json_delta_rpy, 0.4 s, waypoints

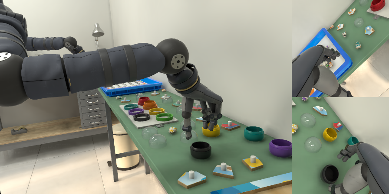R 455 -585 74, 0 1 -100, 99 17 0, 64, tips 15 7 124, 24 86 126, 6 86 125, -10 41 66, -21 39 60. L 470 310 135, 0 0 -100, -91 42 0, 96, tips 15 12 123, 21 -106 124, 4 -106 125, -13 -107 122, -28 -104 102. Base. Camera 63 -1027 301, 47 85 -22, 86 -50 -8

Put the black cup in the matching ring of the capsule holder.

{"right": {"position": {"x": 2.4, "y": -1.3, "z": -47.6}, "rotation": {"roll": -0.5, "pitch": -0.1, "yaw": 0.0}, "thumb": {"thumb_x": 0.0, "thumb_y": 0.9, "thumb_z": 0.0}, "index": {"index_x": 0.0, "index_y": 0.2, "index_z": 0.0}, "middle": {"middle_x": 0.0, "middle_y": 0.4, "middle_z": 0.5}, "ring": {"ring_x": 0.0, "ring_y": 0.0, "ring_z": -0.6}, "little": {"little_x": -0.7, "little_y": -0.2, "little_z": -0.7}}, "left": {"position": {"x": -0.3, "y": -0.1, "z": 0.1}}}
